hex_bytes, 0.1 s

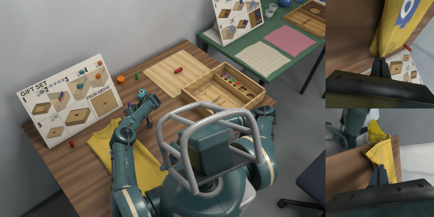R 10 1124 613, -65 53 -54, -41 -85 -35, 4. L -191 1123 853, -73 68 -7, -58 -67 -47, 3. Base. Camera 1172, 0 76 64, 100 -1 0

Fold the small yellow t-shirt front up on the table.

7F88517FF820802806F7D7F38407EB80F81D7F3FFF800800800
